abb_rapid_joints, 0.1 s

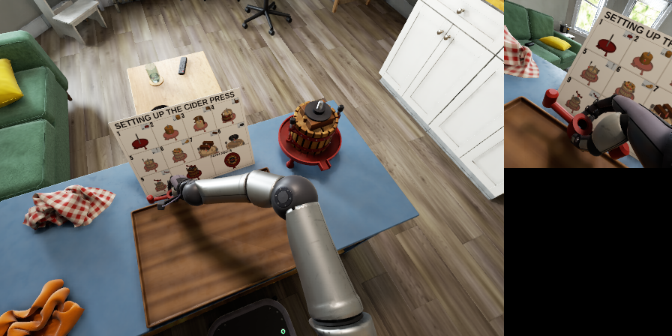R joints 101 10 48 78 59 23 -71, 604 87 84, 0 42 -91, 100 0 0, 29, tips 13 19 104, 20 61 106, 5 60 104, -9 36 47. Torso joints 730. Base. Camera 202 -45 850, 46 -17 -87, -34 -94 0
MoveAbsJ [101.3,10.0,47.9,78.2,59.1,23.4,-70.5], vmax, fine, tool0;
g_MoveTo 28.8;
Set_thumb [12.7,19.0,104.0];
Set_index [20.2,60.5,105.6];
Set_middle [4.8,60.3,103.9];
Set_ring [-8.5,36.4,46.5];
Set_torso [730.5];
Set_base [0.0,0.0,0.0];

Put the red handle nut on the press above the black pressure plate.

MoveAbsJ [108.3,13.3,46.5,82.9,65.1,24.4,-73.7], vmax, fine, tool0;
g_MoveTo 14.0;
Set_thumb [15.6,38.1,98.8];
Set_index [18.4,45.7,101.6];
Set_middle [4.8,55.9,102.7];
Set_ring [-8.5,35.6,47.0];
